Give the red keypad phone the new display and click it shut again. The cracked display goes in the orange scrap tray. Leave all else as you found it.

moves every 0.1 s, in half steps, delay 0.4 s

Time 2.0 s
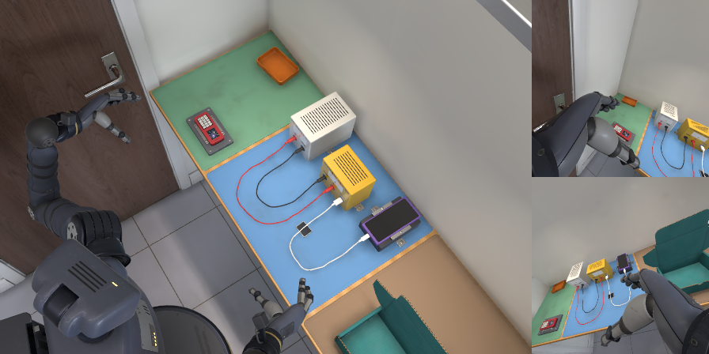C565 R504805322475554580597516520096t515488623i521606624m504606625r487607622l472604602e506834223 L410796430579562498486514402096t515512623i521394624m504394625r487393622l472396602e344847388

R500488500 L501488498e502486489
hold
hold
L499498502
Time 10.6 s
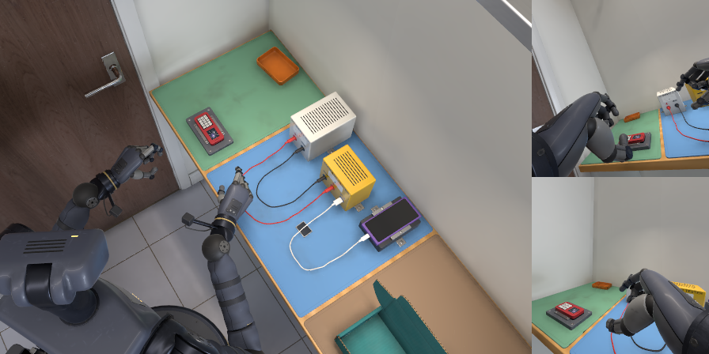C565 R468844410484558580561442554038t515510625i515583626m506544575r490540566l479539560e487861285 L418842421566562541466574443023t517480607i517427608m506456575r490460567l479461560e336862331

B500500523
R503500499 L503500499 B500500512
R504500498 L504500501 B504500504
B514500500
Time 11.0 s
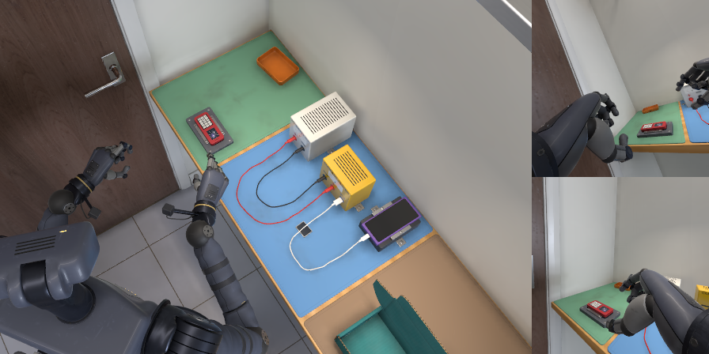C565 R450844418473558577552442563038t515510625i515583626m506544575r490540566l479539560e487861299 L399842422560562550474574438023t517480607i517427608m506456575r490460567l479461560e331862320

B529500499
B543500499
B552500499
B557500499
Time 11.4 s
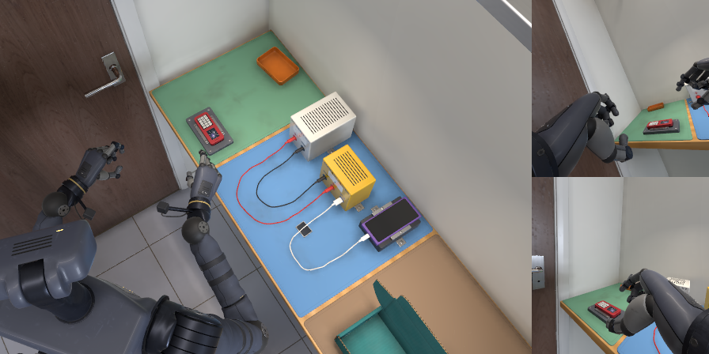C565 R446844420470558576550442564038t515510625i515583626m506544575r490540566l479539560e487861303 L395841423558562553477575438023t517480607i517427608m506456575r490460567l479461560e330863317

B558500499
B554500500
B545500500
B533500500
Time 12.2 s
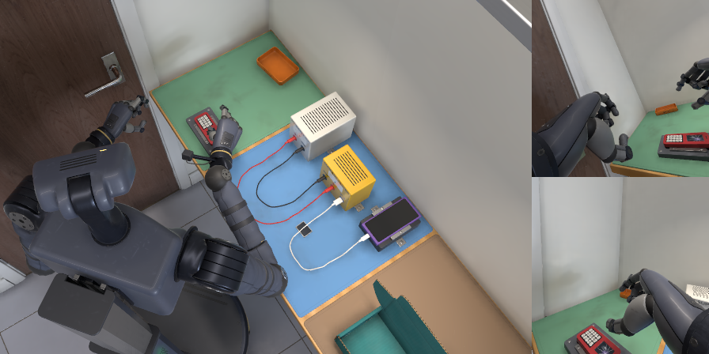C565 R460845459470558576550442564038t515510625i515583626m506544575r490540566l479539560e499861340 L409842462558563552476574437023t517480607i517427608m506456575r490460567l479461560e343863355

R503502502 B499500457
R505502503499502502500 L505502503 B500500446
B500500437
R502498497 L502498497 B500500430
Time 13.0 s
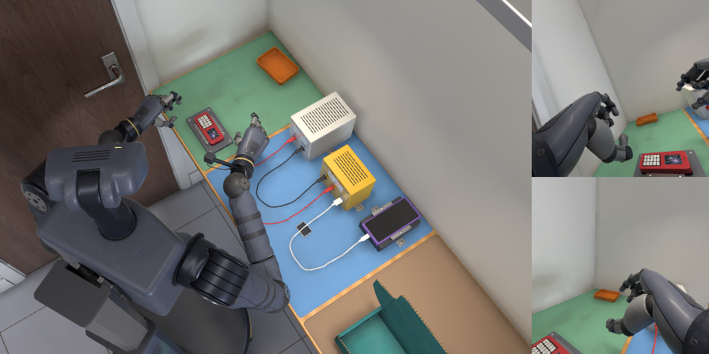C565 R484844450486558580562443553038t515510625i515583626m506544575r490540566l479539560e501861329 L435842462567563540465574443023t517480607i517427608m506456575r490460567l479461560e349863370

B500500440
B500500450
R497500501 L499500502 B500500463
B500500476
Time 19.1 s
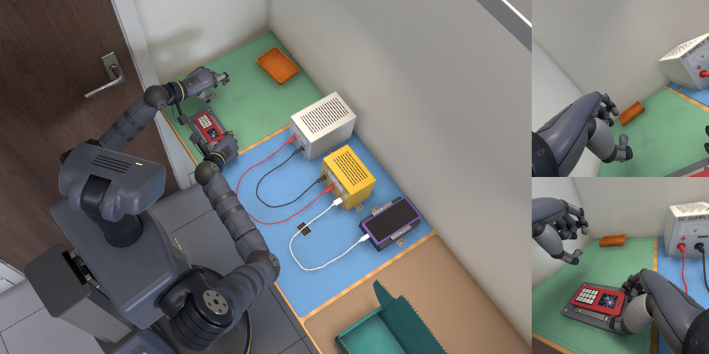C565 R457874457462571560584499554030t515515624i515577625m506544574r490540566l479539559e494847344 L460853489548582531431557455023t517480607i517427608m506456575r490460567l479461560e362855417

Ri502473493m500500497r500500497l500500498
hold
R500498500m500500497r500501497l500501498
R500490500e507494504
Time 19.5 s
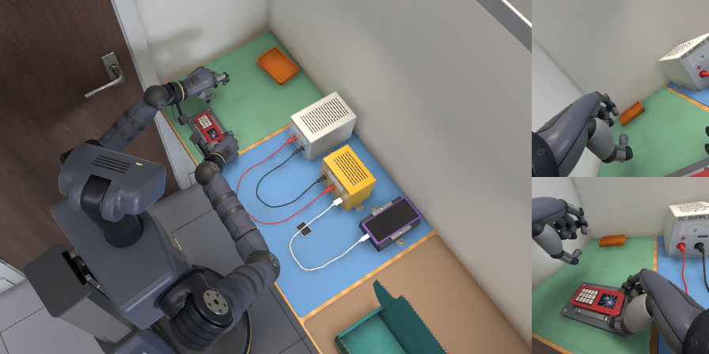C565 R457875457462571560584500554030t516515625i516576625m506544569r490540561l479539555e494847344 L460853489548582531431557455023t517480607i517427608m506456575r490460567l479461560e362855417

R500480500m500500497r500501498l500501498e513486509
R500474500e518482512
R501476498e518482512
R500476500m500501499r499501499l500501499e518482512
R500478500e515482510
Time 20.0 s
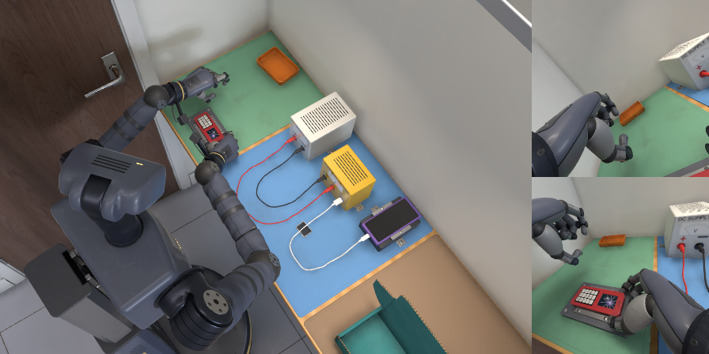C565 R457873457462571559584500554028t515517625i515575625m506544565r490541558l479540552e495845345 L460853489548582531431557455023t517480607i517427608m506456575r490460567l479461560e362855417

R500486500e510488507
Re503494502
hold
hold
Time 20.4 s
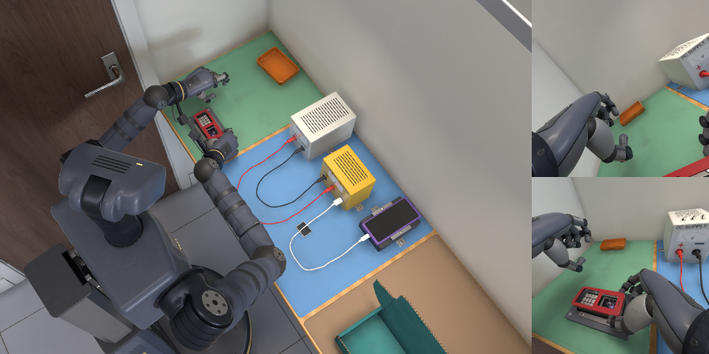C565 R457869457462571560584499554028t515517624i515575625m506544563r490541557l478541551e498843347 L460853489548582531431557455023t517480607i517427608m506456575r490460567l479461560e362855417

R508488484t502527493r500501500e523490494
R520476466t502526494i503475494e541488482
R537478441500502500500t502525494i503476494e550498457
R549490419t502524495e554508433
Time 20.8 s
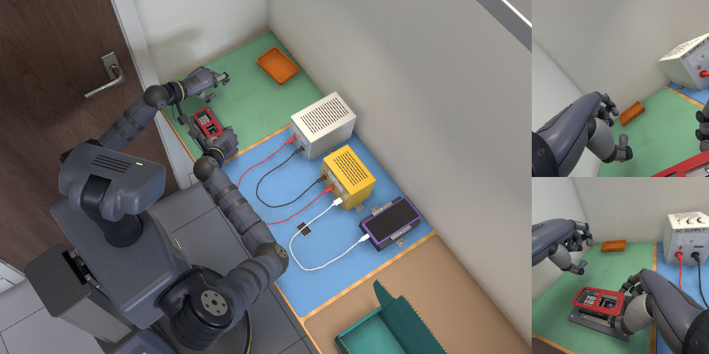C565 R457867457462571560584499554028t515517624i515575625m506545563r490542556l478541551e500841348 L460853489548582531431557455023t517480607i517427608m506456575r490460567l479461560e362855417

R552498407500502500500t502523495i503477495e555508417
R553500406500502500500e554504411 L501500496
R554500404500502500500e550500406 L502504487497502505500
R554502404500504500500t502522495e546494401 L505508474489504512500
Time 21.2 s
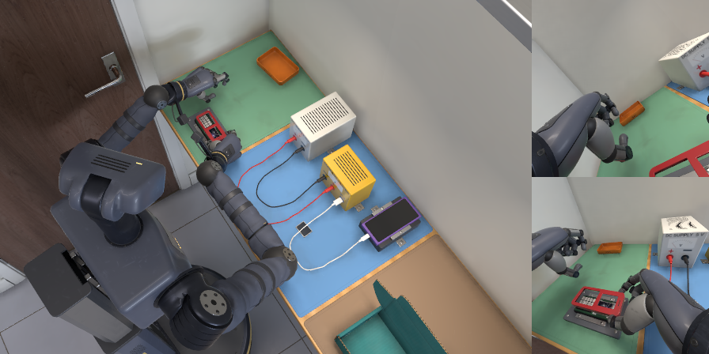C565 R461864450463571560585499553028t515517624i515576625m506545563r490543556l478541551e507840344 L460853489548582531431557455023t517480607i517427608m506456575r490460567l479461560e362855417

R556500405e542488396 L507512461485506519500
R556500405500502500500i502477495e539480394 L506518451482506524500
R556500405500502500500e535474389 L504522447480504527500
R553500406500502500500e529466387 L498526448481502528500
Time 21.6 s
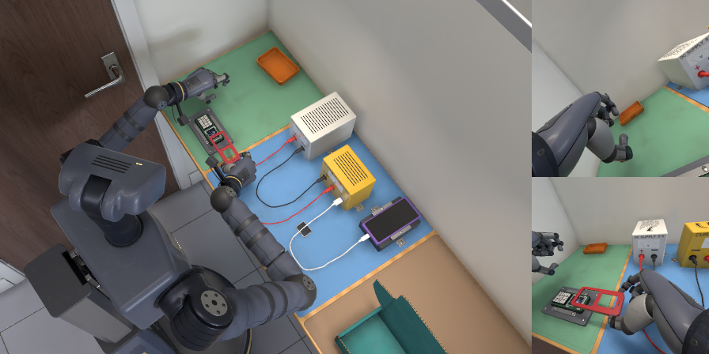C565 R473863430464571561586499552028t515517624i516576626m506545563r490543556l478541551e518841325 L460853488547583530430556455023t517480607i517427608m506456575r490460567l479461560e362855417

R553502406500502500500e521458385 L490530450483502529500
R553502406499504502500e515450383 L483532453482500531500
R554500408e506444386 L480534458485496531500
R551500416500502500500e500442395 L478534464487496527500
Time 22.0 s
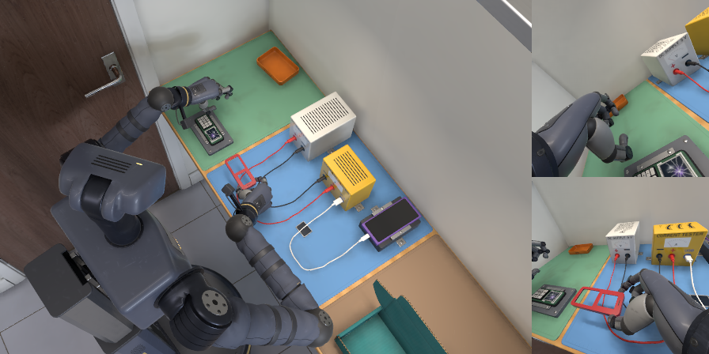C565 R485863410465571562587499550028t515517624i516576626m506545563r490543556l478541551e527837302 L461857478534593517421538452023t517480607i517427608m506456575r490460567l479461560e364854420

R539500434e495450420 L480526472490496522500
R524500456e495462446 L485518483493498517500
R512500479e498480474 L494510491
R504502493500502500500e500494493 L497504498
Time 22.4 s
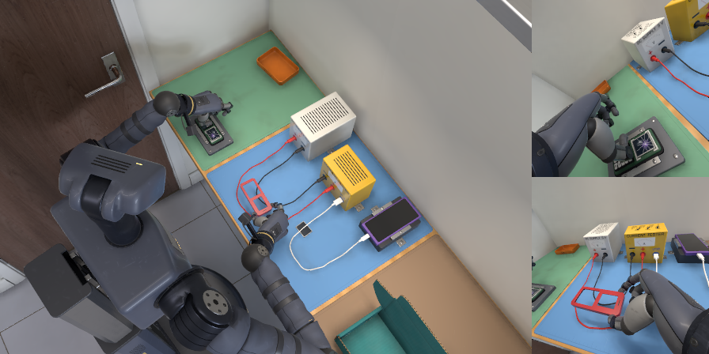C565 R497863390467571562588500548028t515517624i516576626m506545563r490543556l478541551e530827277 L457864467512599505416513448023t517480607i517427608m506456575r490460567l479461560e365854422

hold
hold
hold
hold
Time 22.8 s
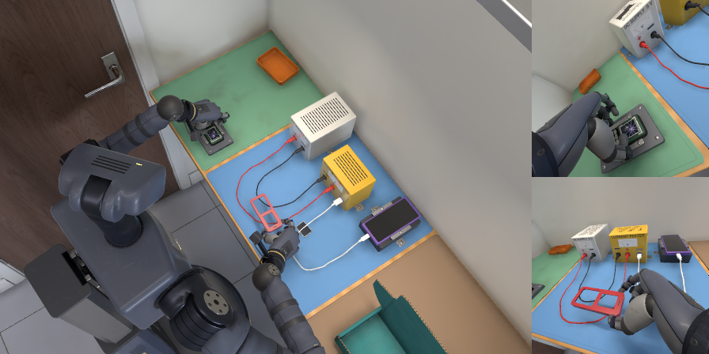C565 R503863379467571562588499547028t515517624i516576626m506545563r490543556l478541551e529818265 L454869462500600500416500446023t517480607i517427608m506456575r490460567l479461560e366854423

hold
L500516500499498502500
L497528501
L497530501
L497524501
L498522499
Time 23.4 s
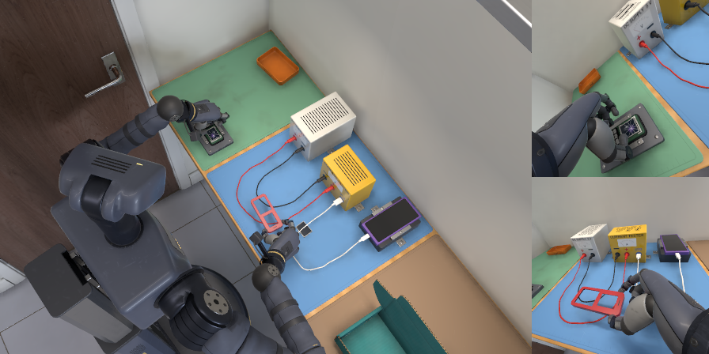C565 R503863379467571563588499547028t515517624i516576626m506545563r490543556l478541551e529818265 L453869462500600500416500446023t517480607i517427608m506456575r490460567l479461560e366854423

L500520500
L500512500
hold
Rt503522496i501478495
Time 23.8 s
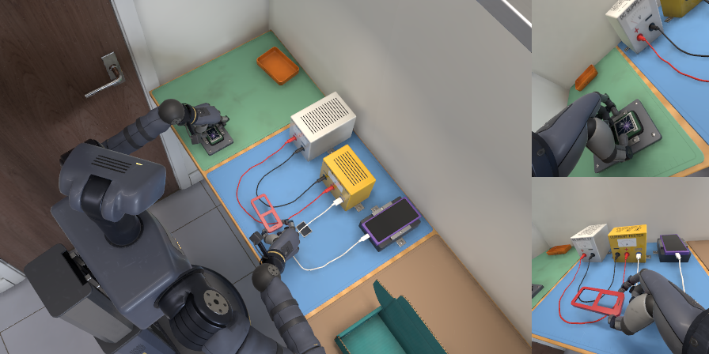C565 R503863379467571563588499547028t515517624i516576626m506545563r490543556l478541551e529818265 L453874463499600500416499445023t517480607i517427608m506456575r490460567l479461560e364854420

Lt500495500i500504500
Li500505500
Li500501500
Lt500498500i500499500
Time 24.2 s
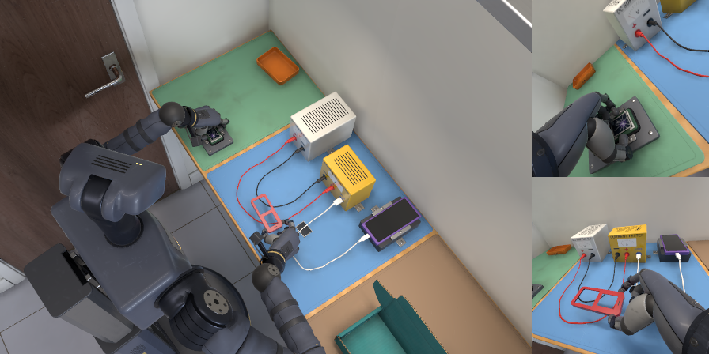C565 R503863379467571563588499547028t515517624i516576626m506545563r490543556l478541551e529818265 L453877462499600500416499445023t517480607i517427608m506456575r490460567l479461560e364855419

Lt500498500
hold
Rt500522495i504478495 Lt501498500
Lt501497500
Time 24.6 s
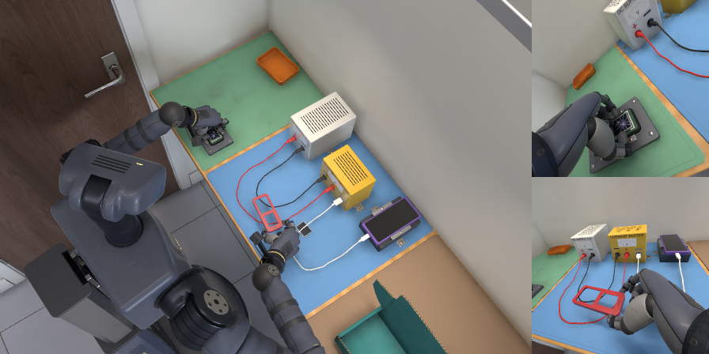C565 R503863379467571563588499547028t517517625i514576625m506545563r490543556l478541551e529818265 L453877462499600500416499445017t517475607i517430608m506456575r490460567l479461560e364855419

Lt500500499i500502499m500500499r500500499
Lt500498499i501505499m500500497r500500497l500500498
Ll500500497
Lt500497499m500500497r500500497
Lt500496499i500504499m500500497r500500497l501499497
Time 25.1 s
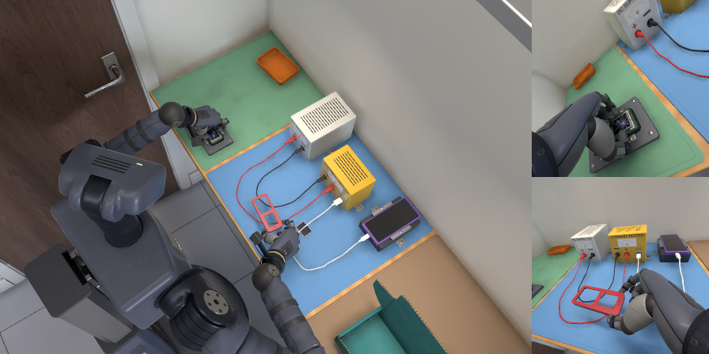C565 R503863379467571563588499547028t516517624i515576625m506545563r490543556l478541551e529818265 L453877462499600500416500445016t517473607i517428608m506456575r490460567l479461560e364855419

Lm500500497r500500497
Lm500500497r500500497l501499498
Lm500500497r500500497l500500498
Lm500500497l500500498
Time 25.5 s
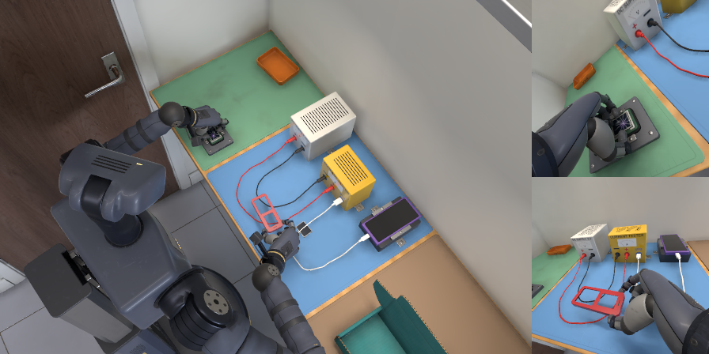C565 R503863379467571563588499547028t516517624i515576625m506545563r490543556l478541551e529818265 L453877462499600500416500445015t517473606i517430607m506456571r490460563l479461557e364855419

Lm500500497r500499497l500500498
L500494500
L502484501m500500497l500499498
L502472501t501495498m500499498r500499498
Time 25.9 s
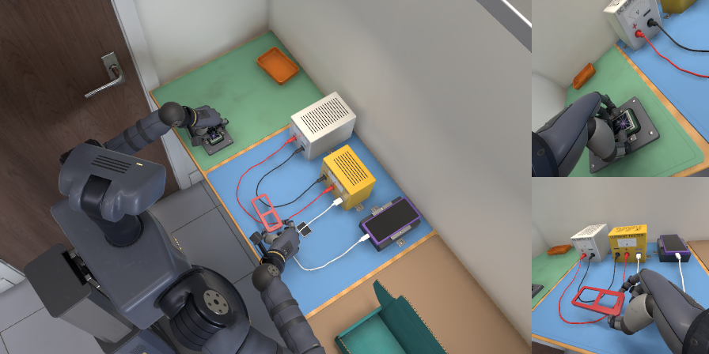C565 R503863379467571563588499547028t516517624i515576625m506545563r490543556l478541551e529818265 L453877462499600500416499445015t517473606i517430607m506456568r490460560l479460554e364855419

L503464502
L509462511504504501500
L519464525508508503500r499498499l500499500
Rt500522496 L537478546516512506500
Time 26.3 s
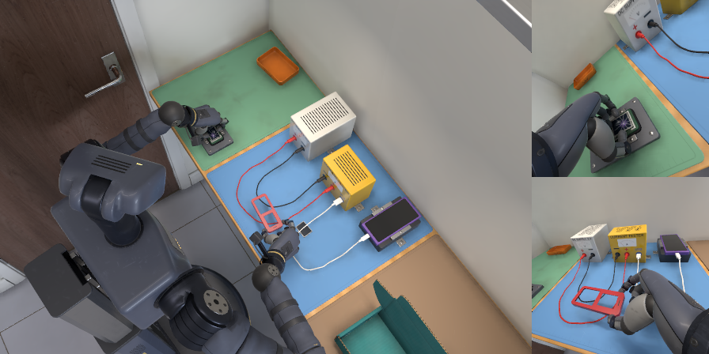C565 R503863379467571563588499547028t516517624i515576625m506545563r490543556l478541551e529818265 L453876462499600500416499445015t517473607i517431607m506456564r490459557l479459552e364855420

L555490565523516505500
L565498576526520505500
L565500579527520506500
L564500581529520507500
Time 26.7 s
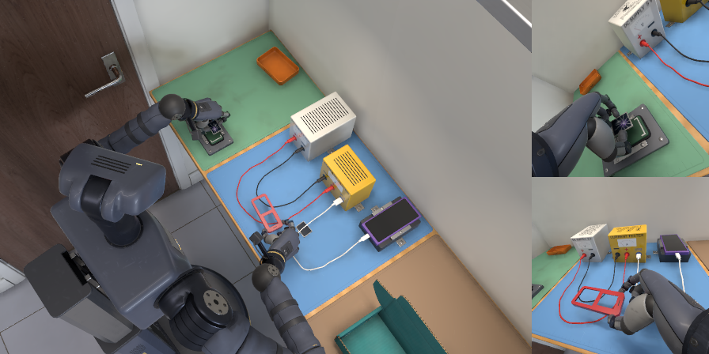C565 R503863379468571563588499547028t516517624i515576625m506545563r490543556l478541551e529818265 L455868465499600503415501448015t518473606i517430608m506455563r490458556l478459551e367853425

L565500579529520507500
L565502579527522506500
L565502579527522506500
L565502579530522505500
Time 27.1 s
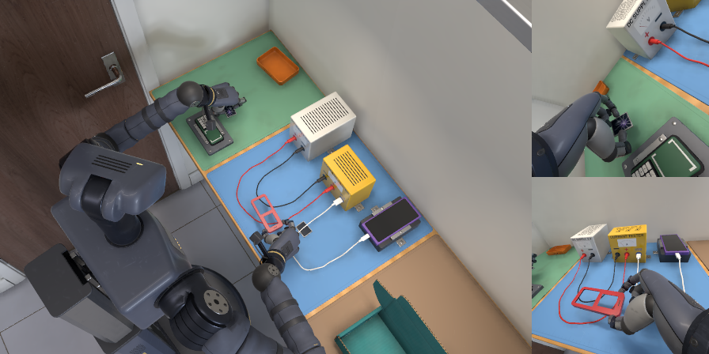C565 R503863379468571563589499547029t514517625i515576625m506545563r490543556l478541551e529818265 L467867481495598521409504460015t518473606i517430608m506455563r490457556l478458551e378849436

L565502579530520505500
L565502579527520506500
L565502579527522506500
L562504577527522506500
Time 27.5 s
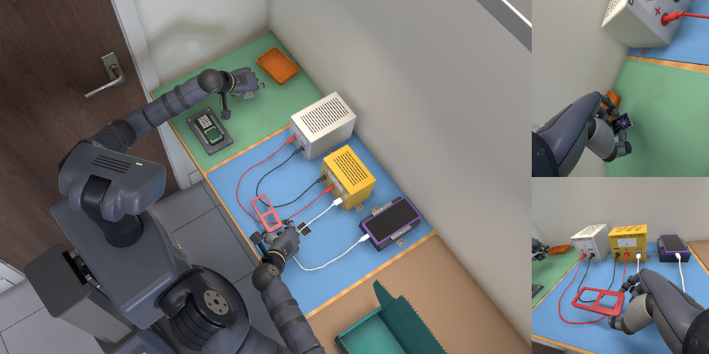C565 R503863379468571563589499547029t514517625i515576625m506545563r490543556l478541551e529818265 L481867499494591540403505475015t518473606i517430608m506455563r490457556l478458551e390844445

L556504571526520505500
L544502553521514502500
L532500535516510501500
L515500517
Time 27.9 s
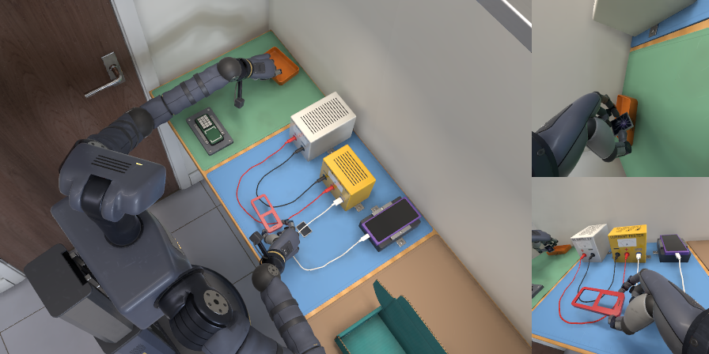C565 R503863379468571563589499547029t514517625i515576625m506545563r490543556l478541551e529818265 L495867517497581558400503491015t518473606i517430608m506455563r490457556l478458551e404837450

Rt502522495
L500502500
hold
hold
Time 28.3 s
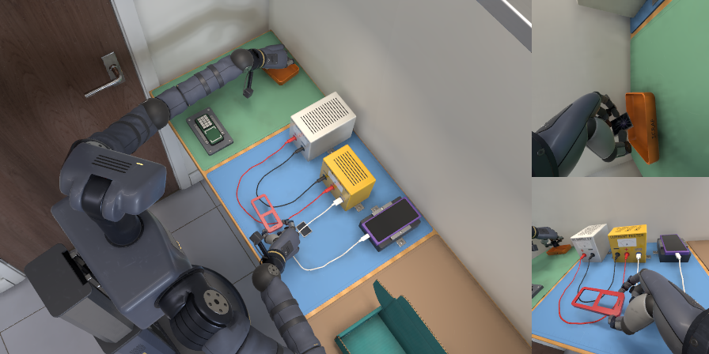C565 R503863379468571563588499547029t514517625i515576625m506545563r490543556l478541551e529818265 L504867530501572570400500502015t518473606i517430608m506455563r490457556l478458551e416830452

L499518494500502500500t499495498i501506498
L498534492t500492497i502509497r500500501
L497540493t500491497i502509496
L499530497t500493497i501507497r500501500
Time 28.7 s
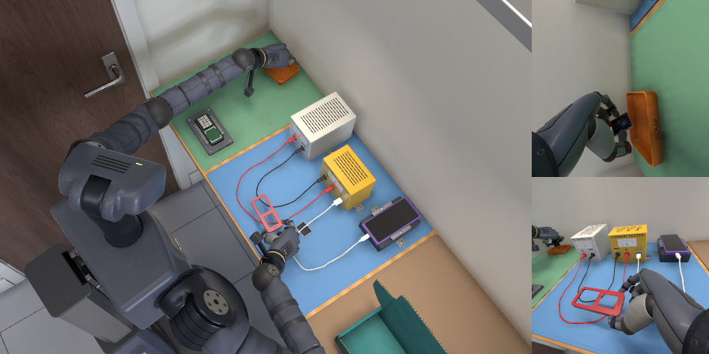C565 R503863379467571563588499547028t514517624i515576625m506545563r490543556l478541551e529818265 L505867531502571571400500503015t518473606i517430608m506455563r490457556l478458551e417829452

L500518500t500498499i500502499r500500499
Lt500501500i499499500
Rt503522496 Lt500502500i500497500
Lt499504500i499496500
